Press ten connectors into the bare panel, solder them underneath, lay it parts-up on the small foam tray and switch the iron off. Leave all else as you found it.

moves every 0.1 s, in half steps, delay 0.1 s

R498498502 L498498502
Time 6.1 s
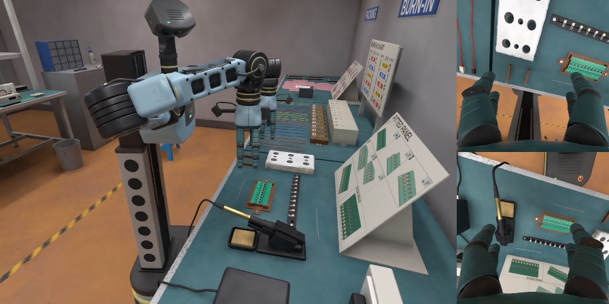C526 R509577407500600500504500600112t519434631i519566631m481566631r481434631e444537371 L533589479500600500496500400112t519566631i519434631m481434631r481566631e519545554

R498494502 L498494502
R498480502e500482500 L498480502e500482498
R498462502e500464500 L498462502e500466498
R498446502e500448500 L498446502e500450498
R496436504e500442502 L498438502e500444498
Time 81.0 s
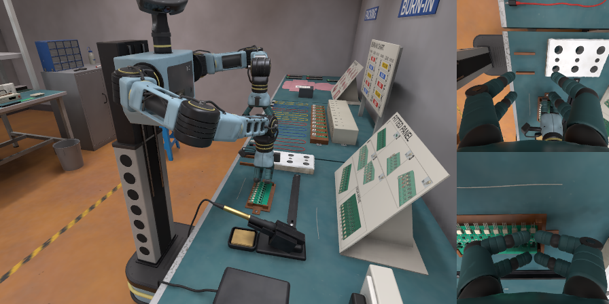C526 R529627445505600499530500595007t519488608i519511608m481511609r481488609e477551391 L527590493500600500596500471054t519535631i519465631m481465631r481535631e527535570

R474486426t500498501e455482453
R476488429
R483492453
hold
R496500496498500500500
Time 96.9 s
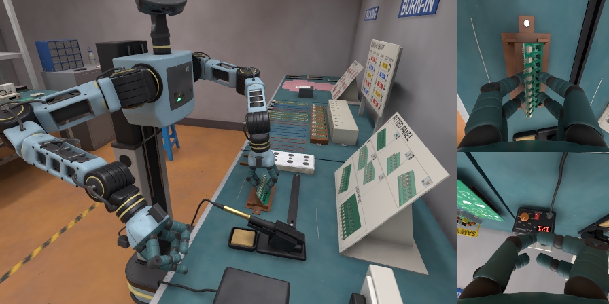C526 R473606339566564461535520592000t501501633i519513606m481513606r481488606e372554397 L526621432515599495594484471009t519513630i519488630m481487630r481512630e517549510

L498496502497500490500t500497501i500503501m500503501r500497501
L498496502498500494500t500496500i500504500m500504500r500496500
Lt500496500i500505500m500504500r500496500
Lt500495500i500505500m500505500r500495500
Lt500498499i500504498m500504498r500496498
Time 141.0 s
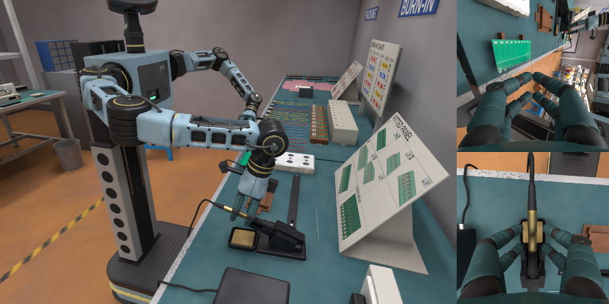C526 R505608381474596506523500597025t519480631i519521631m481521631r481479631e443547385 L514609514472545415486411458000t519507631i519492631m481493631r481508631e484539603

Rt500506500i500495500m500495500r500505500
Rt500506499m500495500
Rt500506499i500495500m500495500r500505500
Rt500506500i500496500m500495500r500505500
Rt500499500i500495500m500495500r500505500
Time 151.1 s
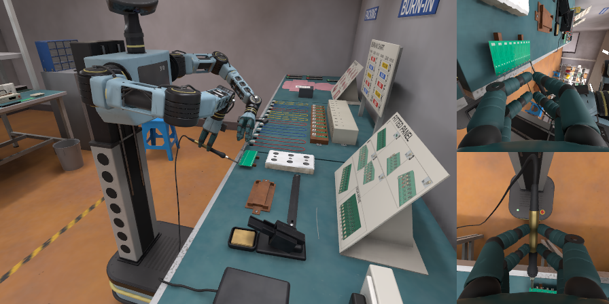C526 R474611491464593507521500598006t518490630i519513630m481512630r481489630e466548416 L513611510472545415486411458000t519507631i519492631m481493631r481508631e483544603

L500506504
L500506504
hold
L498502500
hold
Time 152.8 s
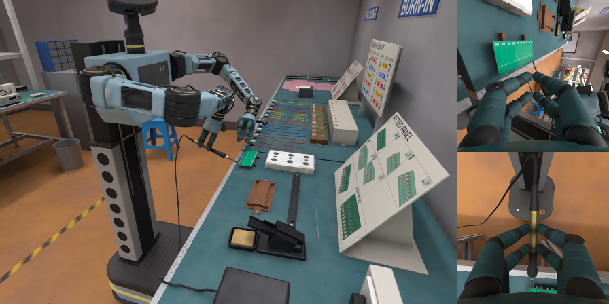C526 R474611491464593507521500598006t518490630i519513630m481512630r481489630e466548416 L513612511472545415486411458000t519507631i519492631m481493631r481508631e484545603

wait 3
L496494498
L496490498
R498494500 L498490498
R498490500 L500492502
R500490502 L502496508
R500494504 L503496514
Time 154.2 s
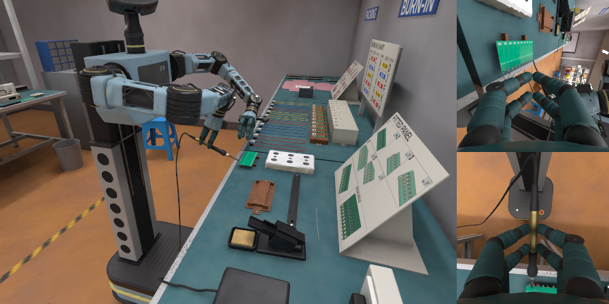C526 R474609493464593507521500598006t518490630i519513630m481512630r481489630e467548418 L515611515472545415486411458000t519507631i519492631m481493631r481508631e482544605

hold
R498498500
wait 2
R496502500
R496506500
R496506500
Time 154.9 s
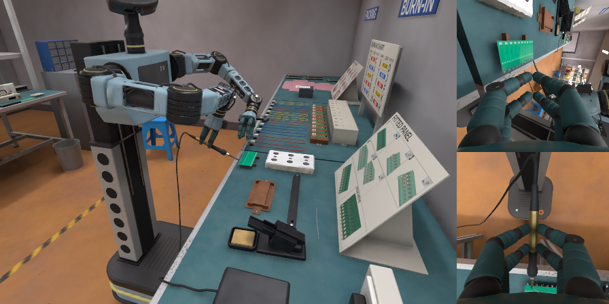C526 R474609493464593507521500598006t518490630i519513630m481512630r481489630e467548418 L515611515472545415486411458000t519507631i519492631m481493631r481508631e482544605

R498506500
R498504500 L496498494
R496504500 L494498492
L495500490
L495500490
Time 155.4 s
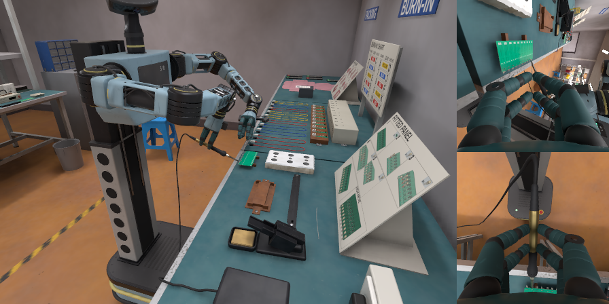C526 R474610494464593507521500598006t518490630i519513630m481512630r481489630e467549419 L514611514472545415486411458000t519507631i519492631m481493631r481508631e482544604

R498500498
L496498496
L496498498
hold
hold
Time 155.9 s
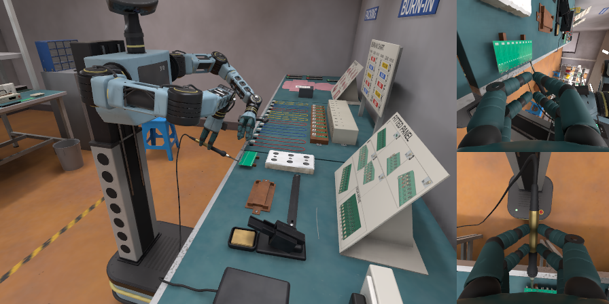C526 R474611494464593507521500598006t518490630i519513630m481512630r481489630e467549419 L514611513472545415486411458000t519507631i519492631m481493631r481508631e482544604

hold
hold
hold
hold
hold
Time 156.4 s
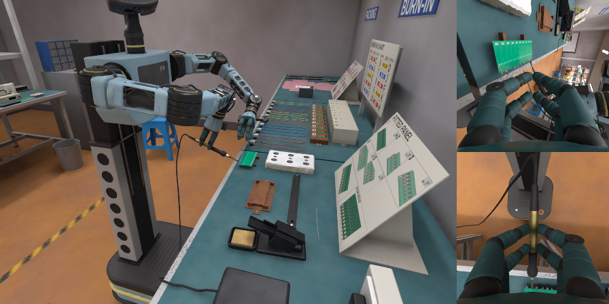C526 R474611494464593507521500598006t518490630i519513630m481512630r481489630e467549419 L514611513472545415486411458000t519507631i519492631m481493631r481508631e482544604

hold
hold
L498502498
L498504500
R498500498 L498506500
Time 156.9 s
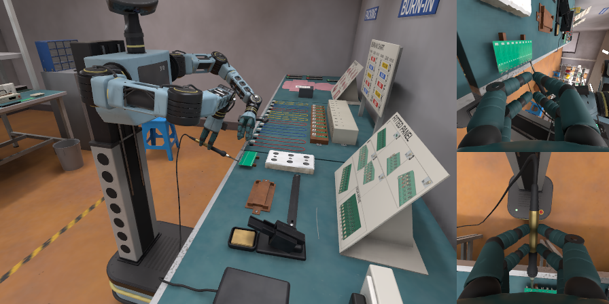C526 R474611494464593507521500598006t518490630i519513630m481512630r481489630e467549419 L514611513472545415486411458000t519507631i519492631m481493631r481508631e482545604

L498504502
L498504502
Ri500462472r500532481 L498504502
hold
hold
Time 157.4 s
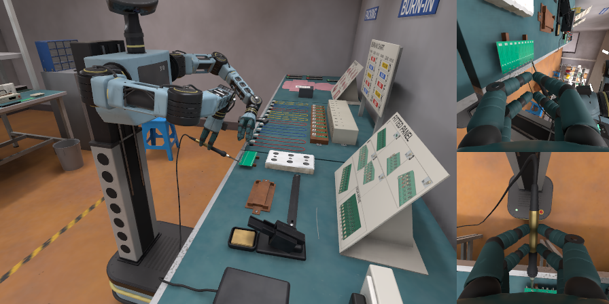C526 R474611494464593507521500598006t518490630i519513630m481512630r481489630e467549419 L514612514472545415486411458000t519507631i519492631m481493631r481508631e483545604

hold
hold
hold
R496498498500500502500
hold
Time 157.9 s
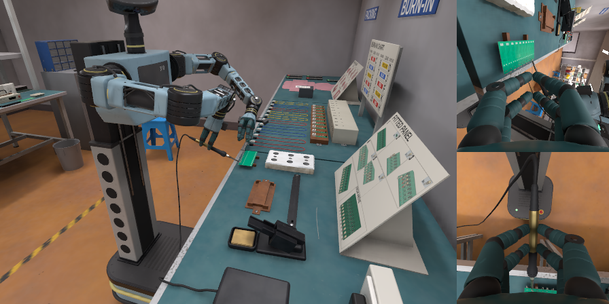C526 R474611493464593507521500598006t518490630i519513630m481512630r481489630e467549419 L514613514472545415486411458000t519507631i519492631m481493631r481508631e483545604

hold
R498500500
hold
hold
hold
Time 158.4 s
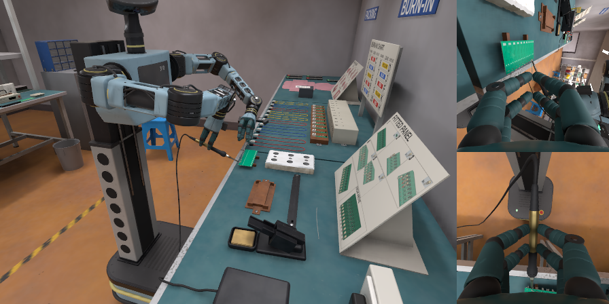C526 R474611493464593507521501598006t518490630i519513630m481512630r481489630e467549419 L514612514472545415486411458000t519507631i519492631m481493631r481508631e483545604

hold
hold
hold
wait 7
L498494498
L498490498
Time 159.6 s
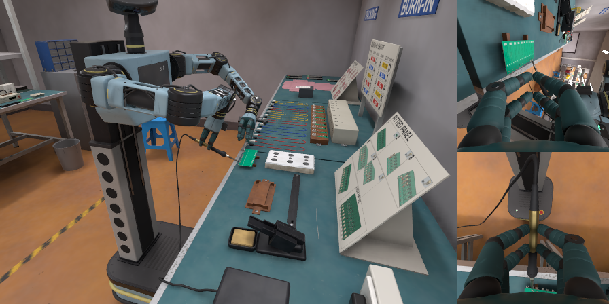C526 R474611494464593507521501598006t518490630i519513630m481512630r481489630e467549419 L514612514472545415486411458000t519507631i519492631m481493631r481508631e483545604

R498494498 L496490496
R498490498 L496492496
R496490496 L496496494
R496494494 L496496494
R495494486 L496496492
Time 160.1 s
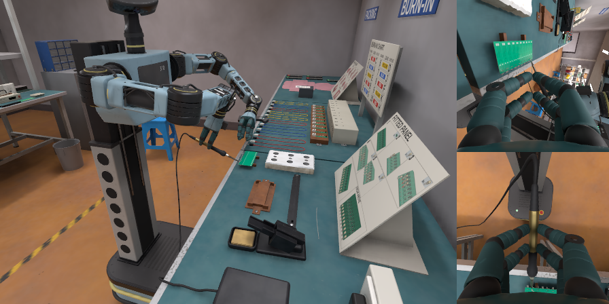C526 R474610493464593507521501598006t518490630i519513630m481512630r481489630e467549418 L514611513472545415486411458000t519507631i519492631m481493631r481508631e482545604

R493494482 L496496492
R493494482
R495496486 L496498496
hold
hold
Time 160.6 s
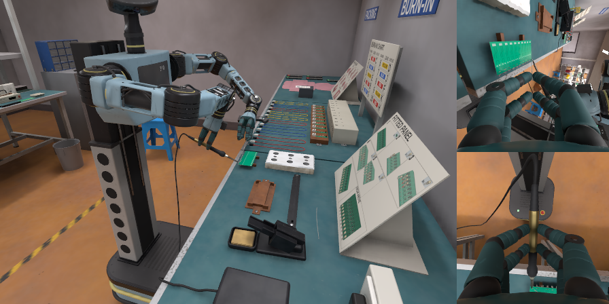C526 R474609490464593507521500598006t518490630i519513630m481512630r481489630e466548415 L514611512472545415486411458000t519507631i519492631m481493631r481508631e483545604

hold
R498502500 L496500498
R498504502 L496500496
R498506502 L496502496
R498504502 L496502496
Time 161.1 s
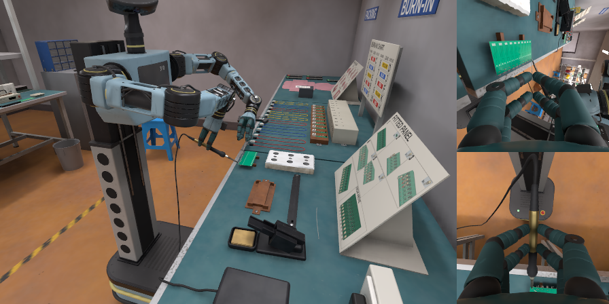C526 R474610490463593507520501598006t518490630i519513630m481512630r481489630e466549416 L513611512472545415486411458000t519507631i519492631m481493631r481508631e483545604

R498504500 L496504498
R496504500 L498504500
L498506502
L498504504
L498502502
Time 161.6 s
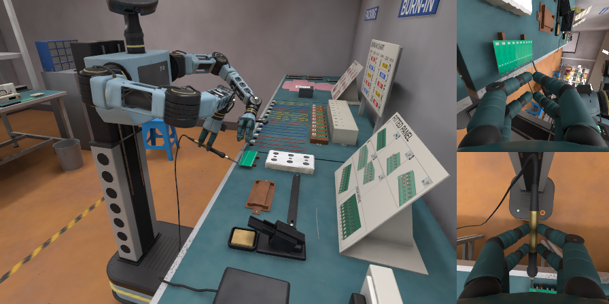C526 R473610490464593507521501598006t518490630i519513630m481512630r481489630e466549416 L513612512472545415486411458000t519507631i519492631m481493631r481508631e483545603

hold
hold
L496500494
L494500492
L494498492
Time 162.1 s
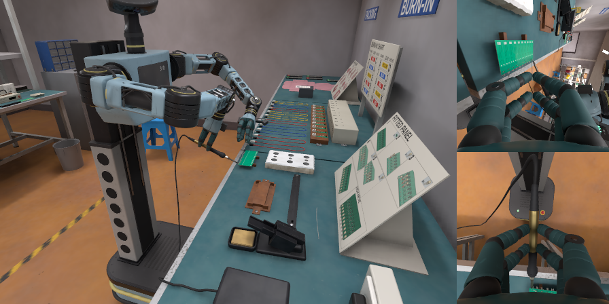C526 R473610491464593507521501598006t518490630i519513630m481512630r481489630e466549416 L513613511472545415486411458000t519507631i519492631m481493631r481508631e483545603

L496498494
hold
hold
L498498498
hold
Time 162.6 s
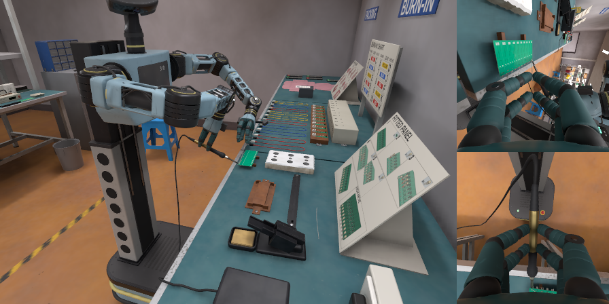C526 R473610490464593507521501598006t518490630i519513630m481512630r481489630e466549416 L513613511472545415486411458000t519507631i519492631m481493631r481508631e484545603

hold
hold
hold
hold
hold
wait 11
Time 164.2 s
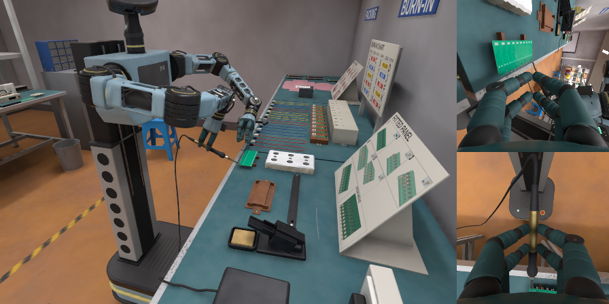C526 R473610491464593507521501598006t518490630i519513630m481512630r481489630e466549416 L513613511472545415486411458000t519507631i519492631m481493631r481508631e484545603

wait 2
L498494500
L498492500
R498494498 L498492502
R498492500 L498494504
R500490500 L500496508e500496500
R500494504 L501496512e500496500
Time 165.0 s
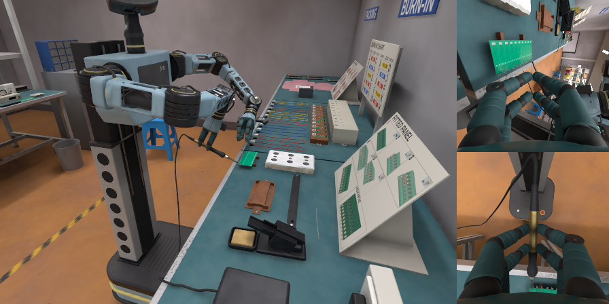C526 R474610491464593507521501598006t518490630i519513630m481512630r481489630e466549416 L513611512472545415486411458000t519507631i519492631m481493631r481508631e483545604

R502494508 L503496516e498496502
R501494514 L503496516e496498504
R501494512 L501496514e498500502
R500496508 Le500500500
hold
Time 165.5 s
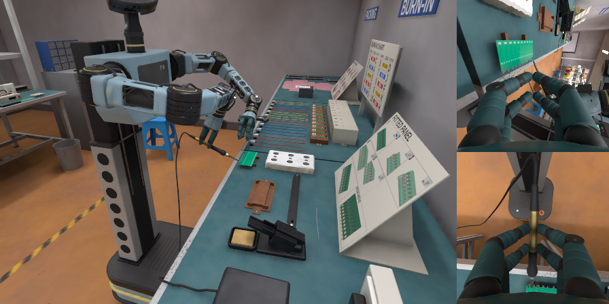C526 R474609493463593507520501598006t518490630i519513630m481512630r481489630e467548418 L514611515472545415486410458000t519507631i519492631m481493631r481508631e482544604

R498498500
R498498500
hold
hold
R498502500 L496500498
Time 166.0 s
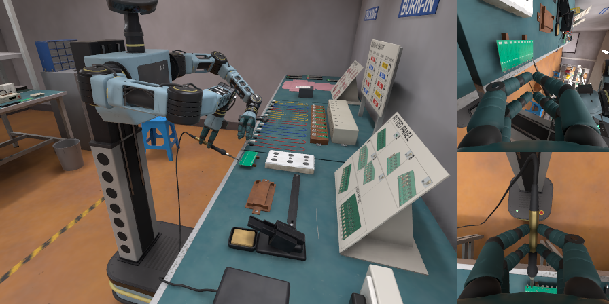C526 R474608493463593507521501598006t518490630i519513630m481512630r481489630e467548418 L514611515472545415486411458000t519507631i519492631m481493631r481508631e482544604

R500504502 L494502496
R500506502 L492504494
L492504492
R498504500 L494504496
L496504498
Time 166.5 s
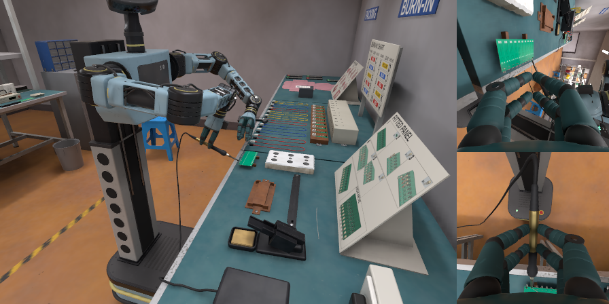C526 R475610494463593507520501598006t518490630i519513630m481512630r481489630e467549419 L514612514472545415486411458000t519507631i519492631m481493631r481508631e482544604

R498504500 L498504502
L500504502
hold
hold
hold
